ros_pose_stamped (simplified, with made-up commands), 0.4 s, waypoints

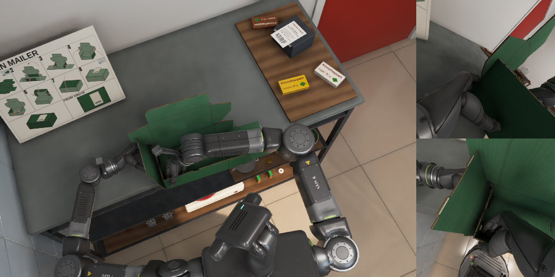R 401 214 914, -53 33 -78, 85 14 -52, 20, tips 15 30 124, 21 64 125, 4 64 126, -13 65 121, -27 67 109. L 491 255 923, -30 -93 -21, -95 30 5, 96, tips 16 10 123, 21 -104 125, 4 -107 125, -12 -107 122, -28 -103 103. Base. Camera -51 112 2191, 41 -3 -91, -17 -98 -4
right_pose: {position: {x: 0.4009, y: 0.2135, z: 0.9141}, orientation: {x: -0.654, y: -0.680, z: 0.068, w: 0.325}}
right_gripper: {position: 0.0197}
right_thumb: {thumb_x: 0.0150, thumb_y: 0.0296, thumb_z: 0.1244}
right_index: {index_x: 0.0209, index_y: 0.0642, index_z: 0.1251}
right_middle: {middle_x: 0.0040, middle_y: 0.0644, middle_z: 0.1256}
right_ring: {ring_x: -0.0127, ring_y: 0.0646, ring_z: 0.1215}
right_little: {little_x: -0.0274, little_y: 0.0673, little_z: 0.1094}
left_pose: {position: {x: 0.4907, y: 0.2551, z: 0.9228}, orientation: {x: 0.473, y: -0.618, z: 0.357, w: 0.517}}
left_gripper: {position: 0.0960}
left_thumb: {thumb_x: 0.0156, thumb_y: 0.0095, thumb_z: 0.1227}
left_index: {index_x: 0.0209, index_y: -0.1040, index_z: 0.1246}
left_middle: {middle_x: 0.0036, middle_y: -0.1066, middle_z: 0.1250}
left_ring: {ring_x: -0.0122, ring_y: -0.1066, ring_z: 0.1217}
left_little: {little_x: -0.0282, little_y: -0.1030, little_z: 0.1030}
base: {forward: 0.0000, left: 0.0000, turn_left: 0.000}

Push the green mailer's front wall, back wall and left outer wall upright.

right_pose: {position: {x: 0.4136, y: 0.2147, z: 0.9152}, orientation: {x: -0.650, y: -0.720, z: -0.038, w: 0.239}}
right_gripper: {position: 0.0706}
right_thumb: {thumb_x: 0.0168, thumb_y: -0.0010, thumb_z: 0.1235}
right_index: {index_x: 0.0209, index_y: 0.0901, index_z: 0.1256}
right_middle: {middle_x: 0.0040, middle_y: 0.0905, middle_z: 0.1253}
right_ring: {ring_x: -0.0127, ring_y: 0.0907, ring_z: 0.1216}
right_little: {little_x: -0.0275, little_y: 0.0911, little_z: 0.1081}
left_pose: {position: {x: 0.4861, y: 0.2533, z: 0.9214}, orientation: {x: 0.470, y: -0.620, z: 0.353, w: 0.519}}
left_gripper: {position: 0.0829}
left_thumb: {thumb_x: 0.0172, thumb_y: 0.0080, thumb_z: 0.1236}
left_index: {index_x: 0.0202, index_y: -0.0919, index_z: 0.1276}
left_middle: {middle_x: 0.0036, middle_y: -0.1067, middle_z: 0.1250}
left_ring: {ring_x: -0.0123, ring_y: -0.1064, ring_z: 0.1218}
left_little: {little_x: -0.0283, little_y: -0.1035, little_z: 0.1025}
base: {forward: 0.0001, left: -0.0003, turn_left: 0.000}
